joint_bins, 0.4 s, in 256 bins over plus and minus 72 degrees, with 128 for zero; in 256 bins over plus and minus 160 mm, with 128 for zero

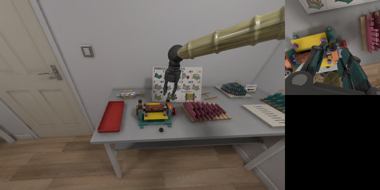R joints 152 33 34 111 135 68 72, 655 -198 186, -1 1 -100, -49 -87 0, 38. Torso joints 463. Base. Camera 139 -4 511, 83 -3 -55, -4 -100 0

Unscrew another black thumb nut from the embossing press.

127 125 124 131 128 121 143 86 128 128 128 128
